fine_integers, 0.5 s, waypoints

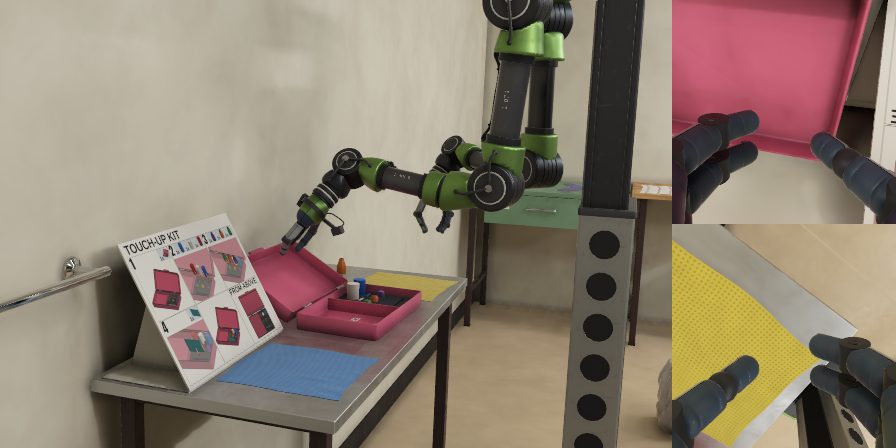R 376 -392 1001, 0 0 -100, -76 -65 0, 33, tips 0 -25 145, 12 25 147, -12 25 147. L 582 200 1035, 57 -18 -80, 13 98 -13, 34, tips 0 26 145, 12 -25 147, -12 -25 147. Base. Camera -153 1942 1418, 33 -93 -17, -94 -34 2
37602,-39178,100116,-28509,13166,25,3308,0,-2544,14532,1151,2497,14686,-1151,2452,14670,58216,19956,103483,1168,25134,-2195,3387,0,2641,14516,1152,-2456,14660,-1151,-2456,14660,0,0,0

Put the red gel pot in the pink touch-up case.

37632,-39225,100106,-28522,13151,23,3285,0,-2528,14527,1151,2424,14670,-1151,2460,14665,68412,10243,102934,14816,24333,1188,3406,0,2664,14521,1151,-2473,14667,-1152,-2473,14667,4,-1,0
